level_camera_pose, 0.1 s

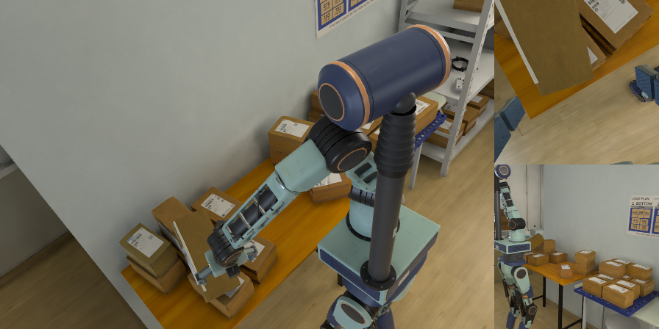R -219 983 604, -18 92 34, 90 2 43, 138. Base. Camera 2027, -11 68 72, 99 16 0
R445746401482592534590502543138 B500500500

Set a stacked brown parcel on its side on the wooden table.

B500509500
